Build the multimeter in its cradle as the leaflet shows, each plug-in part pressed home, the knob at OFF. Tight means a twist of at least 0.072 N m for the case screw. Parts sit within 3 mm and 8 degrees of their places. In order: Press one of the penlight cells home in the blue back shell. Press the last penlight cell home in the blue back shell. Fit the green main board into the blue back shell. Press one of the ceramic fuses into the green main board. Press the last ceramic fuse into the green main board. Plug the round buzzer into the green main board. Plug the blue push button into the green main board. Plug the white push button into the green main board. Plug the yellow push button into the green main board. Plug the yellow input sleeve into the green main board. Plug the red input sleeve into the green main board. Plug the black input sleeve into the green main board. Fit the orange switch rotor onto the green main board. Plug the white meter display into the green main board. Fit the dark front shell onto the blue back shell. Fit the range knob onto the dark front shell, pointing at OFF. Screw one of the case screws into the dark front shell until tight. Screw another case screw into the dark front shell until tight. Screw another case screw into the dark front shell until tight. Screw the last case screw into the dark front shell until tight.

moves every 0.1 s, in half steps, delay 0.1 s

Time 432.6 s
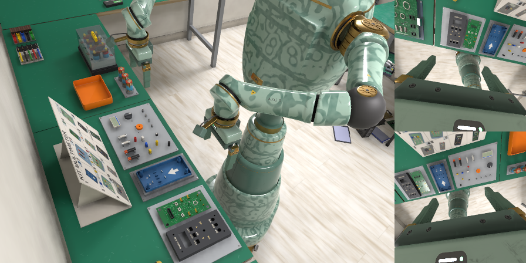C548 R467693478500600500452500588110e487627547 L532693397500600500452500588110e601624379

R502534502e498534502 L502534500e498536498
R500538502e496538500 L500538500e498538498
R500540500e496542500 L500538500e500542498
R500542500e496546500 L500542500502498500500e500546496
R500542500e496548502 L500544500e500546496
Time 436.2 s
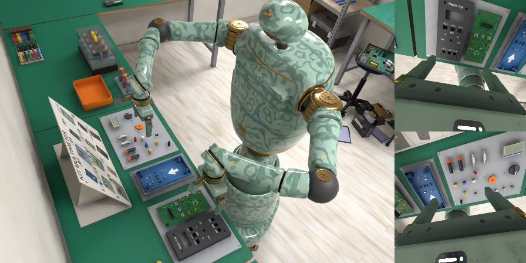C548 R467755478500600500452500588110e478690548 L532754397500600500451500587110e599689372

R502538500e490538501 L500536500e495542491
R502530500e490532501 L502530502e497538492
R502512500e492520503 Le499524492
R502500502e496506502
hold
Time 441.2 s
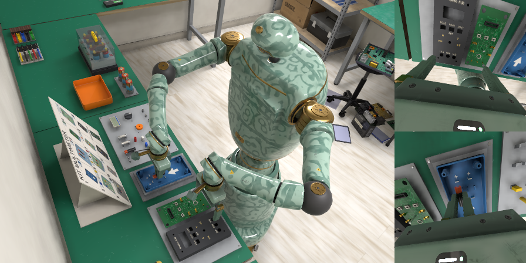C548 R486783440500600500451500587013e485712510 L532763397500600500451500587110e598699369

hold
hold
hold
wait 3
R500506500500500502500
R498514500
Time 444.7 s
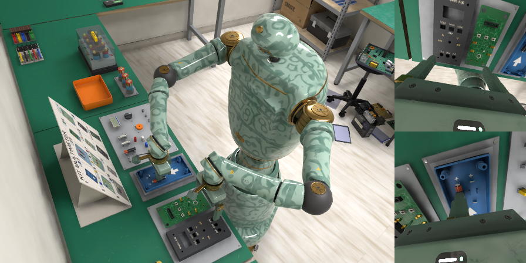C548 R486788439500600500451500587000e487715509 L532762397500600500451500587110e598699369

hold
hold
hold
R500506502
R500488502
R493462509
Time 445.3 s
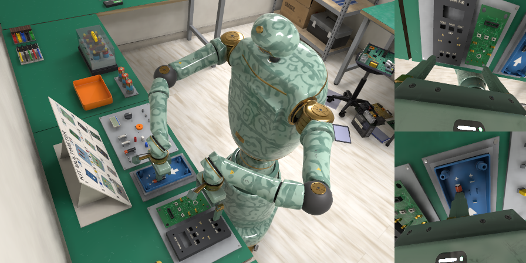C548 R486788439500600500451500587000e487715509 L532763397500600500451500587110e598699369

R482442522
R459454546
R437478566500500500523e469478563
R425492576
R425496580
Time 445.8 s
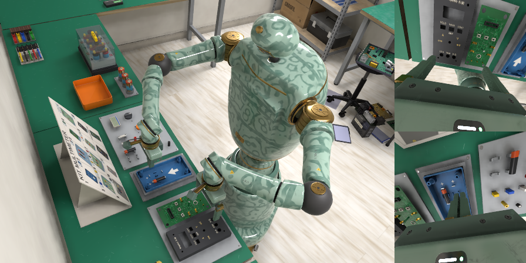C548 R475778450499600500451500587018e481709519 L532763397500600500451500587110e598699369

R425500580
R427502577
R434512567
R446520556
R466526537
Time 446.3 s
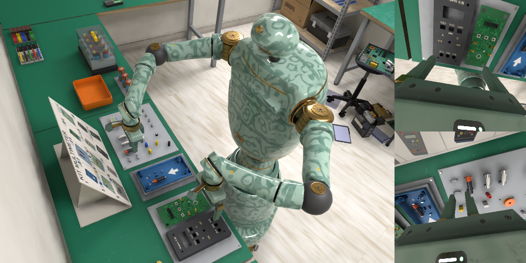C548 R456780471500600500451500587023e476709537 L532763397500600500451500587110e598699369

R482524518
R495516506
hold
hold
hold
hold
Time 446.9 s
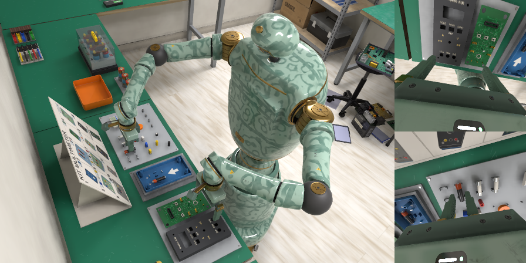C548 R452784474500600500451500587023e476712540 L532763397500600500451500587110e598699369

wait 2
R500510500
R500520500
R502522502
R502518502
R500510500
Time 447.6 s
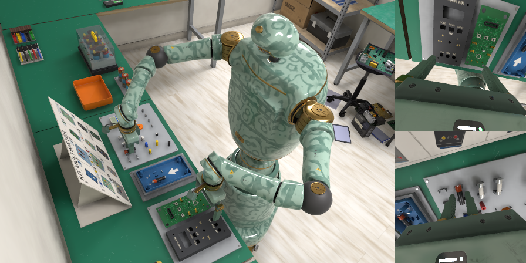C548 R452788474500600500451500587023e476714540 L532763397500600500451500587110e598699369

R500504500
hold
hold
R502498500500500498477
hold
hold
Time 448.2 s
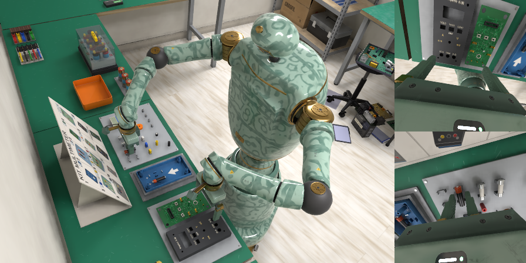C548 R452789474500600500451500587022e477715539 L532763397500600500451500587110e598699369

hold
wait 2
R500486500 L491508509500500500460
R502470500 L478518520500500500460
R509454495 L462528532500500500460
R520446482 L451538543500500500460
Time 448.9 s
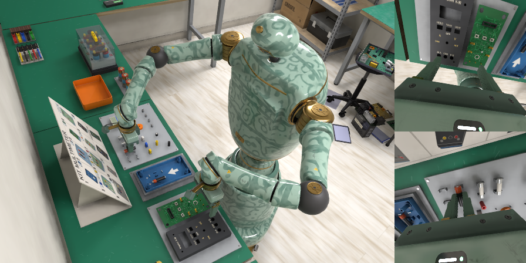C548 R453786474500600500451500587013e476714540 L530765399500600500451500587071e595700370

R540456462 L449544547500500500460
R560472444 L453544541
R571486437 L467538527
R573494436 L482530516
R573502436
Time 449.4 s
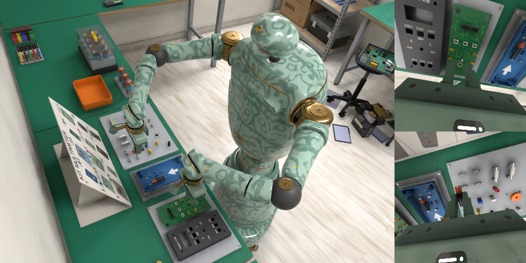C548 R464777463500600500451500587013e477708532 L517776409501600500451500587023e580706376

R569508437 L500504502
R558518448
R543528460
R524530479
R511524491
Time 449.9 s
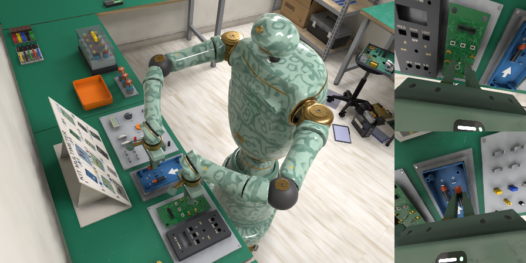C548 R481781447501600501451500587013e482710518 L516778410500600500451500587023e579707377

R504514498
hold
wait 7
L502498502
hold
hold
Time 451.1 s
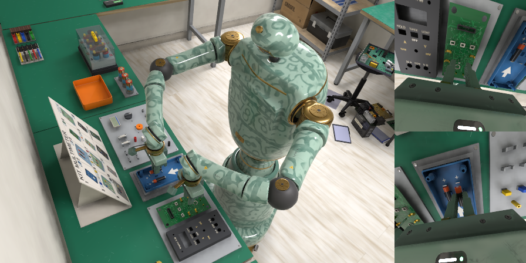C548 R482784446501600500451500587013e482713517 L517778410500600500451500587023e579707377

hold
R500506500500502502500
R500514500
R502516500
R502512502
R500512502
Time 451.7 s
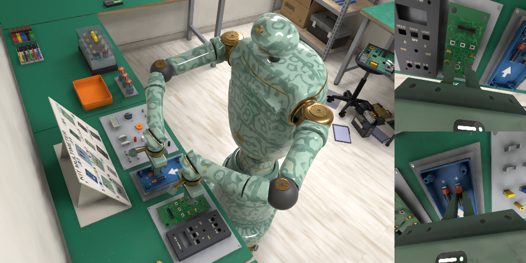C548 R482787446500600500452500588013e483714516 L517778410500600500451500587023e579707377

R500510500
R502506500
hold
hold
hold
R500500500500500500510 L504510500498498500500
